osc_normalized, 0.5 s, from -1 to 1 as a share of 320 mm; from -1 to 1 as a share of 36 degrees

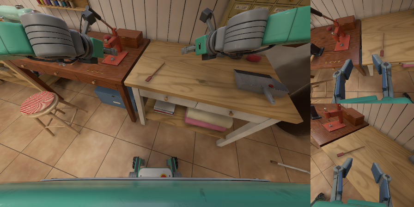R 556 -145 266, 77 28 -57, 34 -94 0, 50. L 536 200 265, 81 -15 -57, -18 -98 0, 50. Base. Head 0 55. Camera 114 3 498, 57 0 -82, 0 -100 0

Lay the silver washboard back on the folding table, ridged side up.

[0.001, -0.006, -0.001, 0.000, 0.000, 0.000, 0.14, 0.001, -0.006, 0.000, 0.000, 0.000, 0.000, 0.14, -0.068, 0.023, 0.133, 0.000, 0.000]
